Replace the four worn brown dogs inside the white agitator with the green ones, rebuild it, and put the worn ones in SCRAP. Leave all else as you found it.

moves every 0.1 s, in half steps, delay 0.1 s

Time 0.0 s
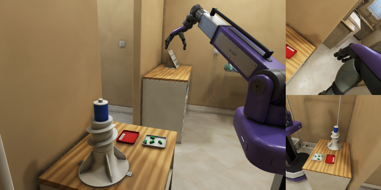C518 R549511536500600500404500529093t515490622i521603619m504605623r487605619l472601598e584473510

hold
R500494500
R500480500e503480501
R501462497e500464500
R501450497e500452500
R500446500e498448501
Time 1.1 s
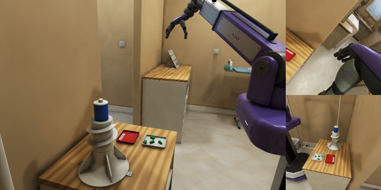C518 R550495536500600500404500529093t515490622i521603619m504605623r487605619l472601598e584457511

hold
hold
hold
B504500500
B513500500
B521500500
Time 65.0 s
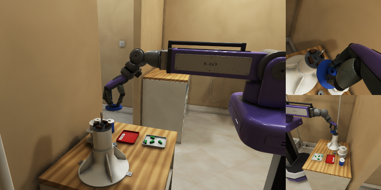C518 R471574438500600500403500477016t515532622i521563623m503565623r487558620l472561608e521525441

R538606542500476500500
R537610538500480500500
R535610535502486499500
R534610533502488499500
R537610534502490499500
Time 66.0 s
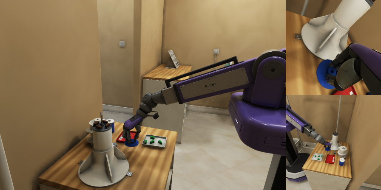C518 R488629455499600499411499454016t515532622i521563623m503565623r487558620l472561608e530568459

R503544503
R503532501
R502516499t502512496i499493499m501495498
R500504500
Rt502513496
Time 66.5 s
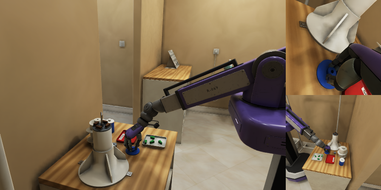C518 R489640456500600500411500454016t515532622i521563623m504565623r487558620l472561608e530577460

Rt502515495i499491498m500494498
R500500500t502517494i499490498
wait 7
Rt502516495i500491498
Rt501508498i500496499m500497499
Rt500499500i499500500m500501500
Ri500501500r500501500l500501500
Rm500501500
Rt500499500i500501500m500501500r500502500l500502500
Rt500498500i500502500m500502500r500502500l500503500
Rt500494500i500505500m500505500r500506500l500508500
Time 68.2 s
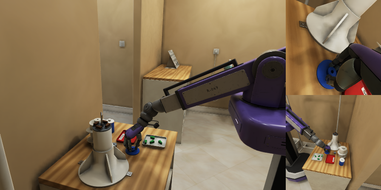C518 R489640456500600500411500454020t514530622i521565623m503567623r487560620l472562608e530577460

Rt501490500i500508500m500508500r500511500l501508500
Rt501488500i500507500m500508500r500511500l501510499
Rt501490500m501506500r500509500l500508499
Rt501493500m501504500
hold
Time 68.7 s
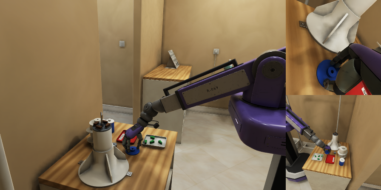C518 R489640456500600500411500454041t515518622i521574623m504576623r487573620l473575608e530577460

R502490499t500498500
R503474501t499503500m500498500
R501460502t500506499i500497499
R500450500t501513498i500493499m500496499
R500454500t500500501i500501500m500498500
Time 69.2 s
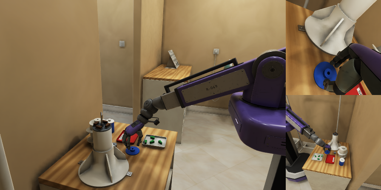C518 R489633456500600500411500454035t516522621i521571623m504575623r487575620l473576607e531571460

R500464500t499500501i500502500
R503480501t499497501i500504500
R501490502
hold
hold
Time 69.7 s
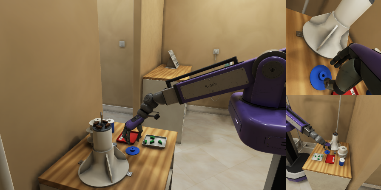C518 R489627456500600500411500454037t515522622i521574623m504574623r487575620l473576607e531566460

hold
R502498499
hold
R501498497
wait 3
Rt500498500i500502500
Rt500491501i499510500m500490496r500494498l500499500
Rt500482502i497520499m500476485r501481491l502486499
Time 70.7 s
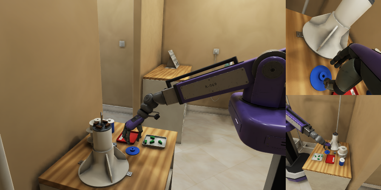C518 R489627455500600500411500454038t515520622i521575623m504573623r487574620l473576607e531566459

Rt500474500i495525496m501470476r502466477l506468489
Ri496519496m502475470r503468468l508462473
Rm501487483r503478473l507474468
Rt500494499m501494491r502490481l503488478
Rm500498495
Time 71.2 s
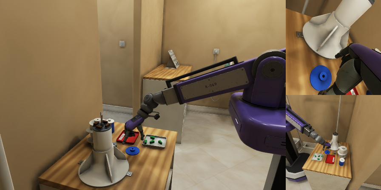C518 R489627455500600500411500454061t515493622i516602619m506538592r491534586l480534580e531566459

Rt500499500r500499494l502499494
R499484498500498500500t500504500i500497501
R496460495500496500500t500508500i500493502
R486432489500492500500t500510500i499491503
R476406480503486501500t500511500i499490503
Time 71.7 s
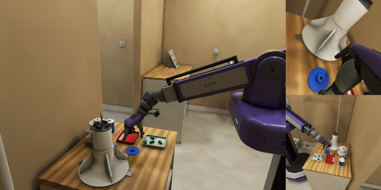C518 R488622455500600500412500452055t515497622i516598620m506537587r491532578l481533571e530563459

R471388474503480501500t500511500i500491502
R470382472501480502500t500511500i500491502
R470384472501480502500t500509500i500490501
R468382473501480502500t500506500i500489501
R465386470501476502500t500505500i500489500
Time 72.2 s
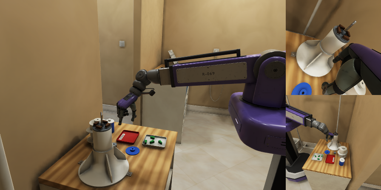C518 R480592448499600502422500438032t515513622i515583623m506537587r491532578l481533571e523540455

R459390466501474502500t500504500i500490500
R457400462502472504500t500505500
R460418465502474504500t500506500i500495500
R460442465501474502500t500507500
R459468466499474503500t500498499i500496499m500500499
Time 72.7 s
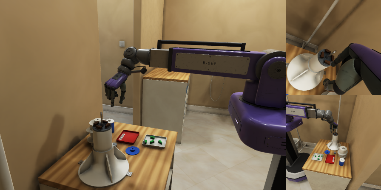C518 R470567439496600504438501422018t515520622i516570623m506537587r491532578l481533571e510518451

R451486458500470504500t500506498i500490499m501499497r500499498l501499498
R441496447502462504500t500503500i500501500m501500500r500499500l501500500
R441510447502462504500t500504500i500499500m500499500l501500500
R451528458500470504500t501510498i501493499m500499498r500499497l501500498
R468546473500480504500t500501500i500503500m500500501r500501500l501500500
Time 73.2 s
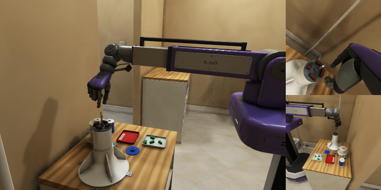C518 R454567425492600503467500406007t515527621i516564622m506536586r491531577l482532570e488517444

R485560485499488503500r500501501
R495560494i499507501m500501502
R500548500
R503528501
R503510501
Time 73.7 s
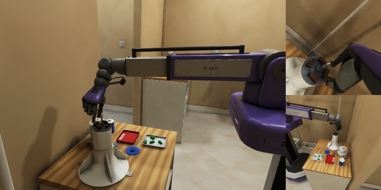C518 R451580423491600502472500404011t515526622i515569623m507536587r492532578l482532570e484528443

hold
hold
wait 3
R503498503
hold
hold
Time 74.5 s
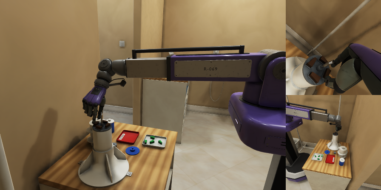C518 R451581423490600502472500404011t515526622i515569623m506536587r492532578l482532570e485529443

hold
R501506502
R501514502
R501518502
R503516501t500502500i500496499
R503510501t500505500i501493499
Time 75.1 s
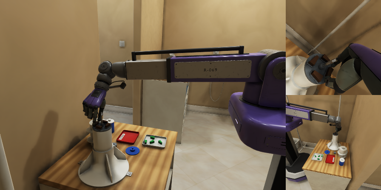C518 R451584424491600502472500404011t515526622i515569623m506536587r492532578l482532570e485531443

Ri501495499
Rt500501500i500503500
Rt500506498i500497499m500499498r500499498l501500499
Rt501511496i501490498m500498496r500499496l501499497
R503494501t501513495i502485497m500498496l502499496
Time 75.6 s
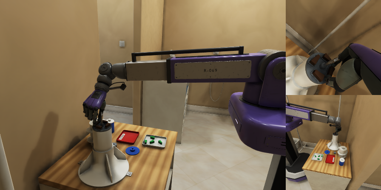C518 R451585424490600502472500404006t515530621i515567622m507536585r492531577l482531569e485533443

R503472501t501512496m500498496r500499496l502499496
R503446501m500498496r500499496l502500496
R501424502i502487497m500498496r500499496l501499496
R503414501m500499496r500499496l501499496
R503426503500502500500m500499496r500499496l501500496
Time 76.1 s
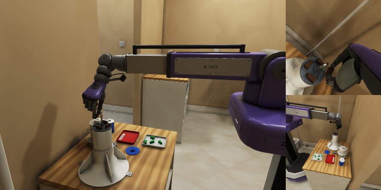C518 R451571424490599503472500404000t516538619i517556620m507533579r492530571l484530562e485520443

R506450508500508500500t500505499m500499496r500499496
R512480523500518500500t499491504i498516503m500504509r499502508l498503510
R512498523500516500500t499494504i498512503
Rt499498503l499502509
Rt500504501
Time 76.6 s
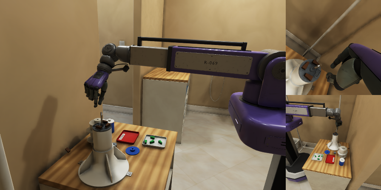C518 R453565427491599504463500407001t515535621i515566623m507536586r491531578l482532569e489515445

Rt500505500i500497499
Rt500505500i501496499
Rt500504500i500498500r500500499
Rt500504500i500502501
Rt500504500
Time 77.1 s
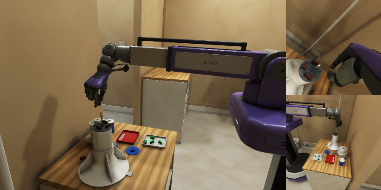C518 R453565427491599504463500407000t515540622i516563622m507537587r491532579l482532570e489515445

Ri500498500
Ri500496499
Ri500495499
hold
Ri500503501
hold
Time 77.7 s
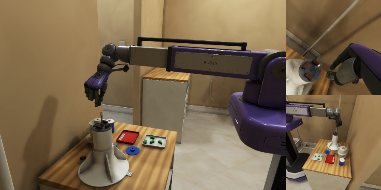C518 R453565427491599504463500407000t516540623i516560622m507538587r491532579l482532570e489516445

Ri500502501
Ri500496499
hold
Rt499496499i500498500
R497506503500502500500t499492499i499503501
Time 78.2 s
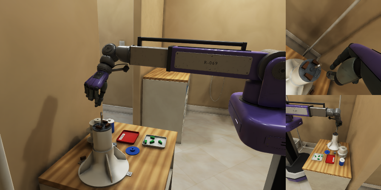C518 R453565427491599504463500407000t515539623i516560622m507538587r491532579l482532570e489516445

R490518507499504503500t500489499i499507501
R474544511497510503500t500488499i499509501
R460570518498514505500
R454590520498516505500
R456598520498514505500
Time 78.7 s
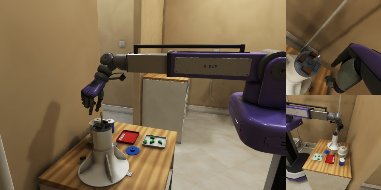C518 R446577430489599503456498410012t515526622i515569623m507537587r491532579l482532570e486524447

R458604519498514505500
R458608519499514507500
R459610516499514507500
R461612515499514507500
R464610514500512504500
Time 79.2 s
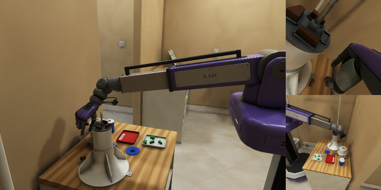C518 R433609435484599503444493418013t515525622i515570623m507537587r491532579l482532570e477555451

R469604514500512504500
R480590509
R491576504
R498556501501502502500
R502542499
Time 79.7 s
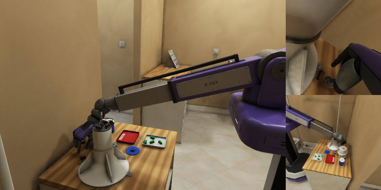C518 R428631437483598503440492421013t515525622i515570623m507537587r491532579l482532570e473573452

R503522501
hold
R503498501
hold
hold
R502508499
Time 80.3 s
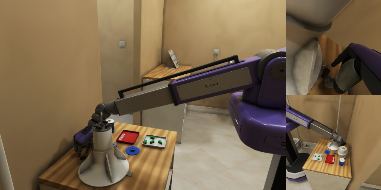C518 R428635437483598504439492421013t515525622i515570623m507537587r491532579l482532570e473578452

R502518499
R502522499
R503522501t500501500i500496499
R501514502t500505500i501493499
Ri501495499
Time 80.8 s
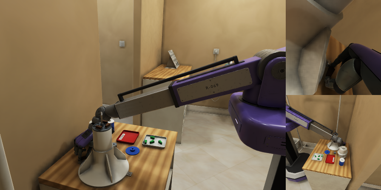C518 R428640437483598504439492421011t515525622i515567623m507537587r491532579l482532570e473582452

R502500499t500499500i500503500
Rt500504499i500499500m500499499r500499498l501500500
Rt501510497i501492499m500498496r500499496l501499497
R500498500t502514496i502487498l502499496
R503478501m500498496r500499496l502499496
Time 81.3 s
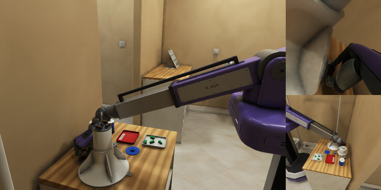C518 R428640437483598504439492421006t515529621i515566623m507535584r491531576l483531567e473583452

R506450504500502500500t501513496i502486497m500498496r500499496l502499496
R515420515500510500500t501511497i501488497m500498496r500499496l501499496
R527400527500522500500t501506499i501493499m500499496r500499496l501499496
R542396540500534500500i501495499m500499496r500499496
R553400551500542500500t501508498i501493498m500499496r500499496l500500498
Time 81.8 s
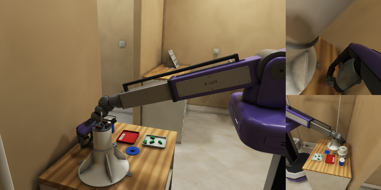C518 R433620442484598506428492431005t515529621i516566623m507533578r492529571l484530561e482564453

R559414559500546500500t501509497i501490498m500499496r500499496
R561426563500550500500t501511497i501489498m500499496r500499496l500501499
R565448567500554500500t501512497i501487498m500500496r500500496l500501498
R568468568501556502500t502513496i502485497m500500497r500500496
R568488570503556501500m500500497l500501499
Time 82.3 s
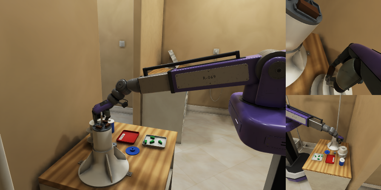C518 R448604457487598512406492466004t515529621i515565623m507532572r492528567l483530558e500551454

R568504570502556499500t502514495i502487497m500500498r500500497
R568524570500556500500t502515495i502488497r500500497
R568542568502558499500
R567558571502558499500
R567568571502558499500
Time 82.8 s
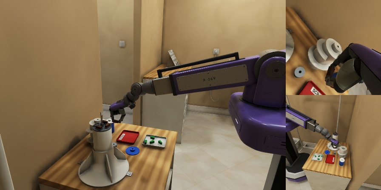C518 R466609476494598517402492517004t515528622i516564623m507532570r492528565l483531557e517553455

R567572571501556497500
R566572569501556497500
R560568561502550499500
R549560551502540499500
R530552533501524497500
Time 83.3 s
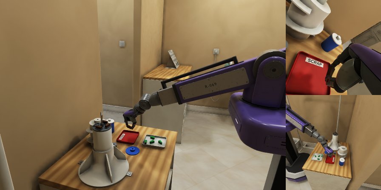C518 R484628494503599516423492563004t515528622i516564623m507532570r492528565l483531557e526570459

R514544516501512497500
R505528506t502513496i501491498l501500500
R503510501502502499500t501508498i500496499
Rt501507498i500497499m500500501r500501499l501500501
Rm500501502l501500503
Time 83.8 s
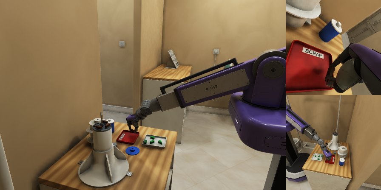C518 R486634496505598517426492567005t515528622i516565623m507532570r492528564l483531556e525575460

Rt501506499m500501503r500501500
Ri500494499
R500500500
hold
R500500500
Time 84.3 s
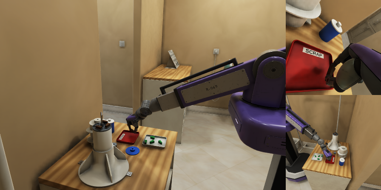C518 R486635496505598517426492567005t515529622i515567623m507533573r492529566l483531558e525575460

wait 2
R500510500
R497520499
R497520499
R500516500t500505498m500500501r499500500l500500502
R500510500
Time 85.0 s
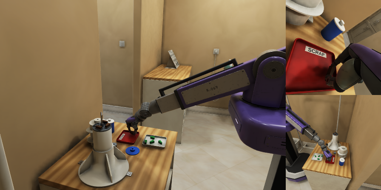C518 R485638496505598517426492567005t515529622i515566623m507533573r492529566l483531558e524578460

Rt500504499i501495499
Rt500501500i500498500m500500499r500500499l501500500
Rt501500500i500501500m500500499l501500499
Rt501499500
Ri500501500
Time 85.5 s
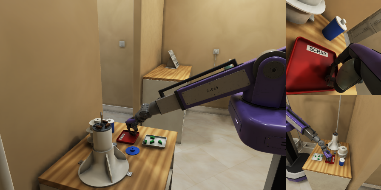C518 R485639496505598517426492567006t515529621i515568623m507533573r492529567l483531558e524579460

Rt501498501i500501500
Rt501497501i500502500
Rt501496501
Rt501496500
Rt501495500i500499500
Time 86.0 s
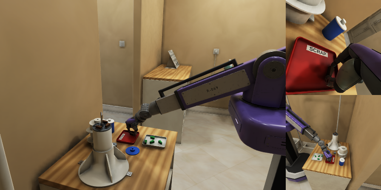C518 R485639496505598517426492567008t515528622i515570623m507533573r492529566l483531558e524579460

R503496501t500498500i499500500m499503514r499502512l499501513
R503478501t500502500i500499500r499502511
R504458498500502500500t500508499i501495499m500502508r500501506l500501508
R513446490498512501500t501513497i502489498m500499497r500499496l501500498
R523448483498524501500t500499500i500501500m500501501r500500501l500501502
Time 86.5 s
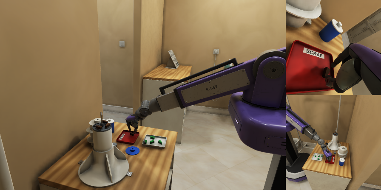C518 R486632495505599516429492570002t516532620i516564622m507535584r492530576l482531568e525573459

R535462476498536501500t500501500i500498500m500500501r500501500l500501501
R545478469496546502500t499492502i499506501m500501503r500501503l500501502
R550488465497552503500m500501502l500501502
R550496465497552503500
R548502465496550502500
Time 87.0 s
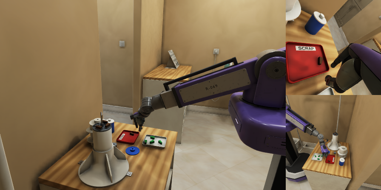C518 R496626488508599512458493591009t515527622i515568623m506536586r491531578l482532569e527567449

R545506469498546501500l500500501
R539516474498538501500
R529528481498528501500
R517534488498516501500
R506532495500508500500
